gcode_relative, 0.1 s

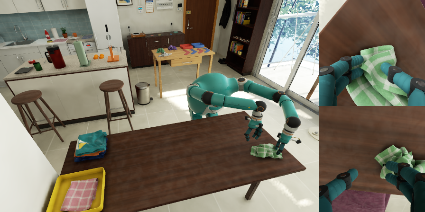R 622 -11 135, 14 -1 -99, -17 98 -4, 46, tips 0 -32 145, 12 31 147, -12 31 146. L 691 173 29, 12 -13 -98, 66 -73 18, 29, tips 0 24 145, 12 -22 147, -12 -22 146. Base. Camera 1253 -731 959, -81 14 -58, 20 98 -5

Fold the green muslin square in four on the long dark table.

T1 G91 G1 X0.0 Y0.0 Z0.0 A0.0 B0.0 C0.0 S46.0
T2 G91 G1 X-0.1 Y0.3 Z-1.8 A0.3 B0.3 C0.0 S28.7
